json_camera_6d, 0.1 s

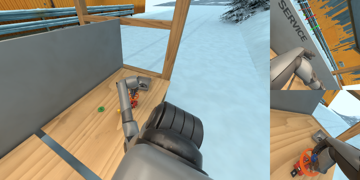R -16 31 841, 0 76 64, 14 -64 76, 30, tips 17 23 124, 26 70 124, 6 70 124, -13 40 65. L -577 148 -54, 18 -71 68, 93 -10 -34, 96, tips 17 13 122, 29 -106 123, 6 -107 125, -18 -107 121. Base. Head -62 41. Camera 706, 0 -76 -65
{"right": {"position": [-0.016, 0.031, 0.841], "rotation": [-0.990, -0.090, 0.109, 0.142, -0.638, 0.757], "gripper": 0.030, "thumb": [0.017, 0.023, 0.124], "index": [0.026, 0.070, 0.124], "middle": [0.006, 0.070, 0.124], "ring": [-0.013, 0.040, 0.065]}, "left": {"position": [-0.577, 0.148, -0.054], "rotation": [-0.311, -0.698, -0.645, 0.934, -0.098, -0.344], "gripper": 0.096, "thumb": [0.017, 0.013, 0.122], "index": [0.029, -0.106, 0.123], "middle": [0.006, -0.107, 0.125], "ring": [-0.018, -0.107, 0.121]}, "base": [0.000, 0.000, 0.000], "head": [-1.077, 0.707]}

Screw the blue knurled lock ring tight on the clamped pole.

{"right": {"position": [-0.017, 0.031, 0.840], "rotation": [-0.941, 0.216, -0.262, -0.340, -0.607, 0.719], "gripper": 0.030, "thumb": [0.017, 0.023, 0.124], "index": [0.025, 0.070, 0.124], "middle": [0.006, 0.071, 0.124], "ring": [-0.013, 0.040, 0.066]}, "left": {"position": [-0.576, 0.148, -0.054], "rotation": [-0.311, -0.699, -0.645, 0.934, -0.098, -0.344], "gripper": 0.096, "thumb": [0.017, 0.013, 0.122], "index": [0.029, -0.106, 0.124], "middle": [0.006, -0.107, 0.125], "ring": [-0.018, -0.107, 0.121]}, "base": [0.000, 0.000, 0.000], "head": [-1.076, 0.707]}
